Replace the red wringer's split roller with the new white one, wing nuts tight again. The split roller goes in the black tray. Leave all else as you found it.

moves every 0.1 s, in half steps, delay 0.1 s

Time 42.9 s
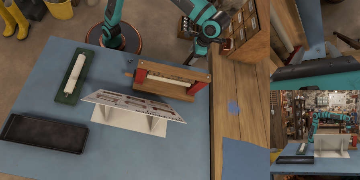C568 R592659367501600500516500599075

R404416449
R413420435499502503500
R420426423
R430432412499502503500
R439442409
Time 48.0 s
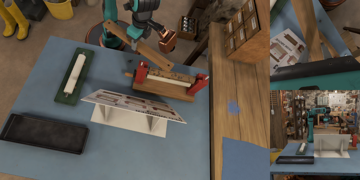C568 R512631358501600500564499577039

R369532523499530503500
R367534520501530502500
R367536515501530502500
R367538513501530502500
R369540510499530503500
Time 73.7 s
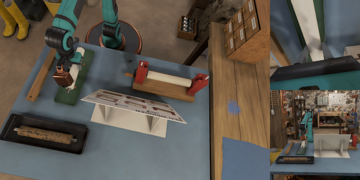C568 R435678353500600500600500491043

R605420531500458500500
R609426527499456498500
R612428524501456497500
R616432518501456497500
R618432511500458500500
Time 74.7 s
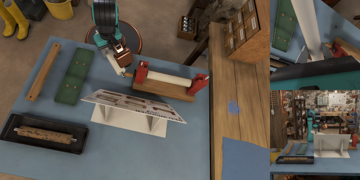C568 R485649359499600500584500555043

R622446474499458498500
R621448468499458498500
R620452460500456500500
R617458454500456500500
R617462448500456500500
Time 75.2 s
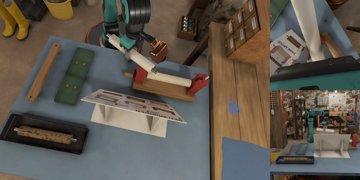C568 R511639352499600500561501579043

R614468441501458497500
R611476433501458497500
R605490429499458498500
R594504430500460500500
R568520445500468500500
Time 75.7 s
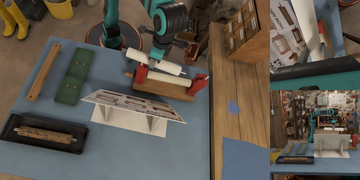C568 R535634337500600500532500595043

R541530463500476500500
R517522484
R505508496499494498500
hold
hold
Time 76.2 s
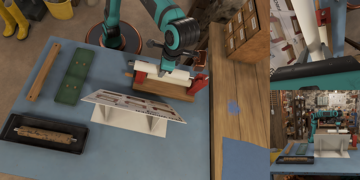C568 R543639331500600500519500598043

hold
hold
hold
R497494503
R495494504
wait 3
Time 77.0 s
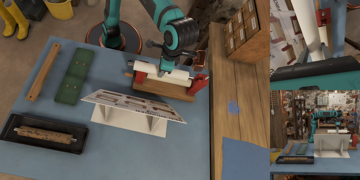C568 R543639331500600500519500598043

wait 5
R522496510
R546498522
R577506532
R591512540
R590522538
R578530534
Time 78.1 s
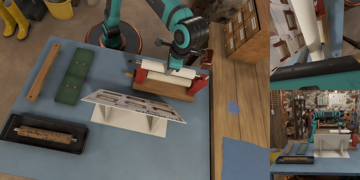C568 R554641335500600500519500598043

R549536523
R523538512
R504536505
R499532503
R499518503
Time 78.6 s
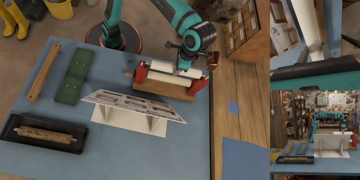C568 R564650339500600500519500598043

hold
hold
R497494503
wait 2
R499498503
R499502503
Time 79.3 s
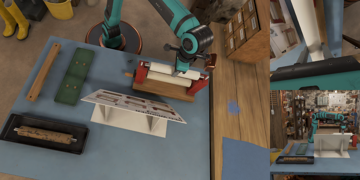C568 R564653339500600500519500598043

R499506503
R499508503
R499508503
R499508503
R497506503
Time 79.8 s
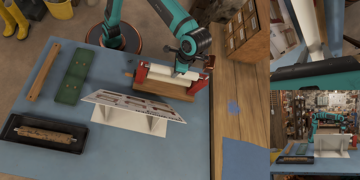C568 R565656339500600500519500598043

R497506503
R497508503
R498508501
R498508501
R498506501
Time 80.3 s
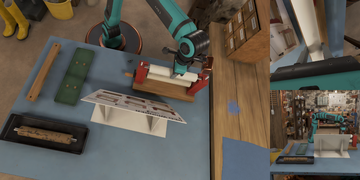C568 R564659339500600500519500598043

R499508503
R499508503
R499508503
R499508503
R499508503
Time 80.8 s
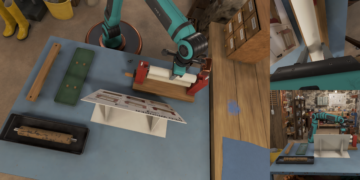C568 R564662339500600500519500598043

R499508503
R499506503
R499502503
hold
hold
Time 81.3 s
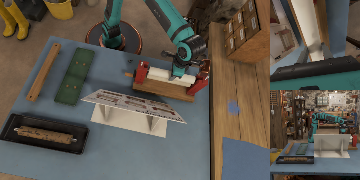C568 R565665339500600500519500598043

hold
hold
hold
hold
R499496503500500500522
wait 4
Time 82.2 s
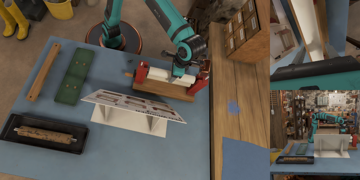C568 R565664339500600500519500598065

hold
R498474501
R496450502
R497428503
R492422506500504500503
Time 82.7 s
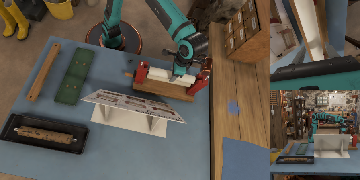C568 R564660339500600500519500598065

R470422511500512500500
R439430515500520500504
R406446525500528500500
R384462530498532501500
R371480533498532501500
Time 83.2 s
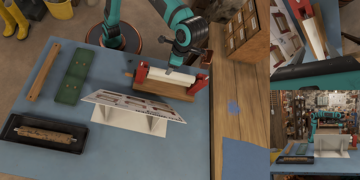C568 R553645342500600500531500595069

R367490535500532500500
R365498536500532500503
R367502535500534500500
R367506535498534501500
R367508535499534503500
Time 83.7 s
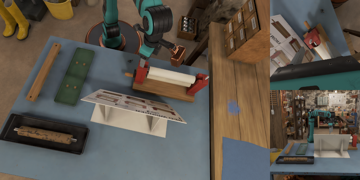C568 R524644349501600500554499584072

R367510535501534502500
R367512535501532502500
R366514533500532500503
R366516533499532503500
R366518533499534503500
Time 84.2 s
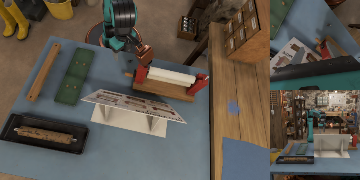C568 R495647357501600500574499568075

R367520535501534502500
R367522535500534500500
R368524532501534502500
R368524532499532503500
R368524532499532503500
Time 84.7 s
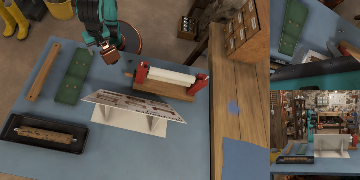C568 R467652364501600500589499546075

R369526534499532503500
R369526534501534502500
R370530532501534502500
R370530532501534502500
R370532532499532503500
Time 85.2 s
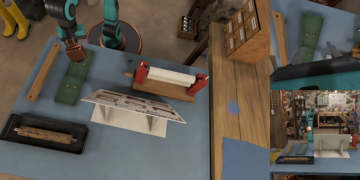C568 R438659371501600500597499522075

R371534533501532502500
R370536532501532502500
R372540531502534504500
R376544531502532504500
R386548529500530504500
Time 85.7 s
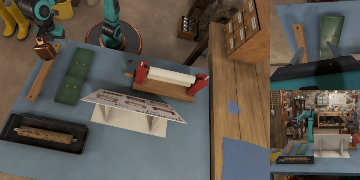C568 R410667378501600500600499497075

R412546522499524503500
R439540515499520503500
R468526507
R486512504
hold
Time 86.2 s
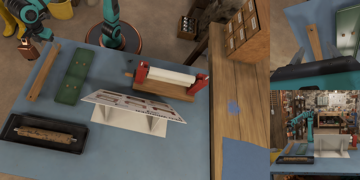C568 R394676382500600500598499481075

hold
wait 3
R504498500
hold
R504498500
hold
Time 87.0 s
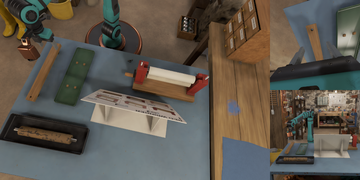C568 R395676382500600500598500481075

hold
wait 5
R497500473500500500490
R491504443500500500485
R485512409
R480520391
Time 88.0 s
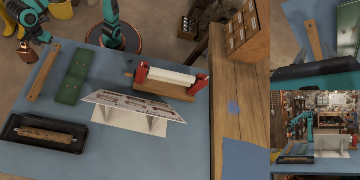C568 R394677376500600500598500481060

R480528387
R480536393
R488546420
R493552453
R498552481
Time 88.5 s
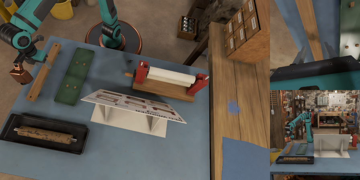C568 R389685354500600500598500481060

R500544496
R502528499
R503512501
hold
R501498502500500500460
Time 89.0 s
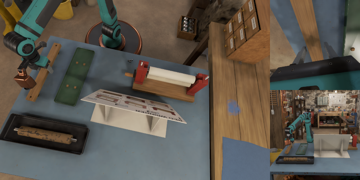C568 R389692352500600500598500481060

R501498502500500500460
R501498502500500500460
R503498501500500500490
R503498501500500500490
R503498501500500500490
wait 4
R501472502
R505448502500498500500
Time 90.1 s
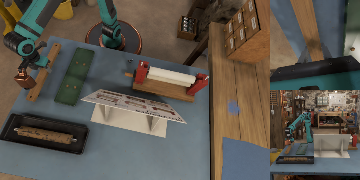C568 R389692352500600500598500481039

R526430511500490500500
R552428519500482500500
R583430526500474500500
R604434530500468500500
R619438530500466500500
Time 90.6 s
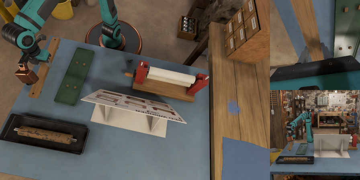C568 R396680355500600500600500490039

R625444527500464500500
R627446522499464498500
R629448517499464498500
R630448514499464498500
R631450512499464498500
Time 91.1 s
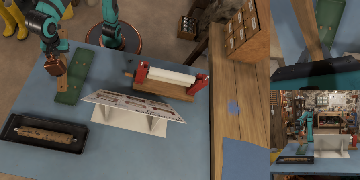C568 R423668360500600500598500518039

R631450507499464498500
R632452503499464498500
R632454498502464499500
R632454494502464499500
R632456489501466497500
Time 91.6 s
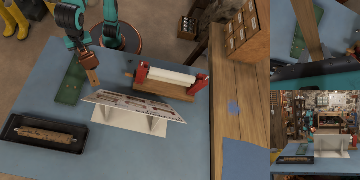C568 R451658361499600500590501544039

R633456485499466498500
R631458481499464498500
R631458477499464498500
R630460473499464498500
R631460470501464497500
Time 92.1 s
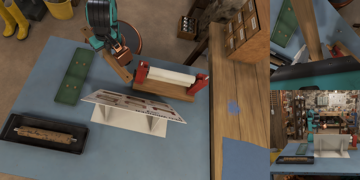C568 R480649357499600500574501567039

R629462467501464497500
R629464460501464497500
R627466457499464498500
R626468453499464498500
R626470448500464500500
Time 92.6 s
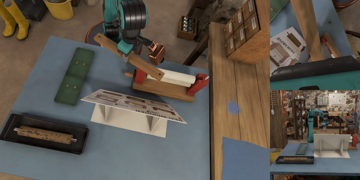C568 R508641349500600500553500585039

R624474443500464500500
R620480440500466500500
R609488440499468498500
R585498449499474498500
R558508462499480498500
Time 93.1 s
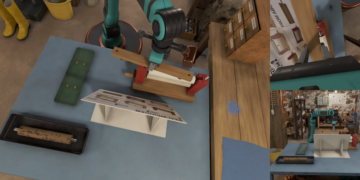C568 R535637336499600500528500596039

R531508480499488498500
R512504493
hold
hold
hold
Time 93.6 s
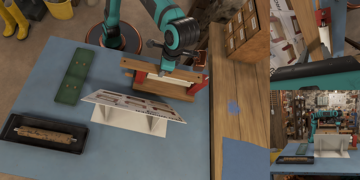C568 R543639331500600500519500598039

hold
hold
R495494504
hold
hold
R499496503
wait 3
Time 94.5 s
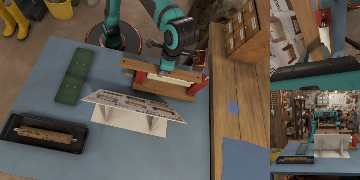C568 R543639331500600500519500598039

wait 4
R528492514
R557490528
R592492541
R604498545
R590510538
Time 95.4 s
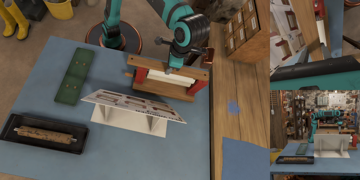C568 R553638335500600500519500598039

R564522527
R533528516
R513526510
R502516504
hold
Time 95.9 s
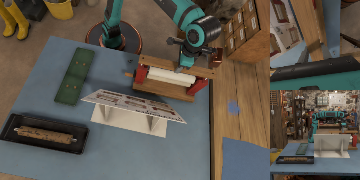C568 R565644339500600500519500598039

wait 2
R499496503
R499500503
R499506503
R499508503
R497510503
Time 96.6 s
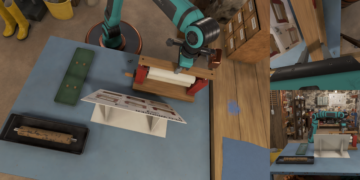C568 R565645339500600500519500598039

R497510503
R497510503
R499508503
R499508503
R499508503
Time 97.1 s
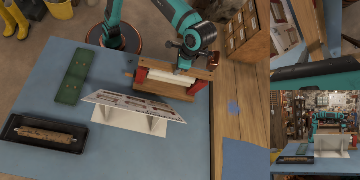C568 R565649339500600500519500598039

R499510503
R499510503
R499510503
R499508503
R499508503
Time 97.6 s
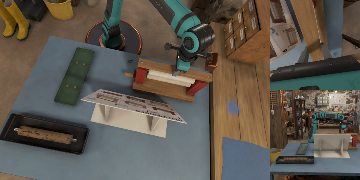C568 R565652339500600500519500598039

R499508503
R497506503
hold
hold
hold
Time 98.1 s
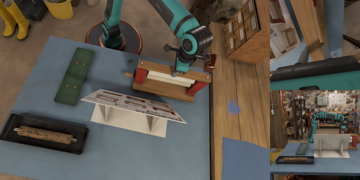C568 R565654339500600500519500598039

R498498501500500500520
hold
hold
R499498503
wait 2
R499472503
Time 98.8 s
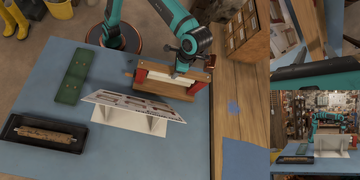C568 R565654339500600500519500598059

R501448502
R509428505
R523426512500500500497
R556438524500498500500
R587452537
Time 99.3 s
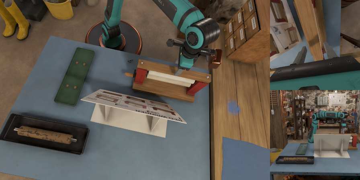C568 R566644340500600500519500598056

R613474545
R621490549500498500500
R621510549
R621524549500498500500
R616540548500498500500
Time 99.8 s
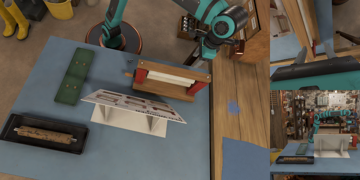C568 R589639348500600500517500598056

R613554545
R602568541501496497500
R592582537
R577596532
R564606527500498500500
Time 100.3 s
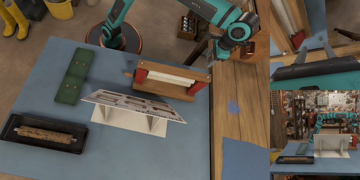C568 R614652357500600500515500599056

R548614521
R533612516499498498500
R517594510499498498500
R507570506
R502540504
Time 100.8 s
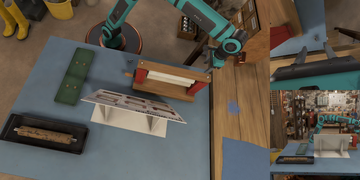C568 R624676361500600500514500599056

hold
hold
hold
hold
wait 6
R498522501500500500481
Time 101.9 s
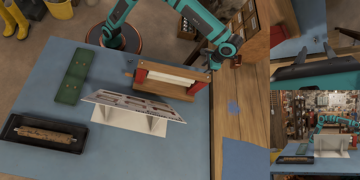C568 R625682361500600500514500599056

R500548500
R500566500
R499564503
R499554503
R497544503
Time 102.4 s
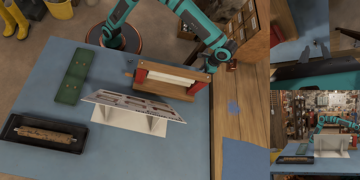C568 R625692361500600500514500599037

R499526503
hold
hold
R499496503500500500462
hold
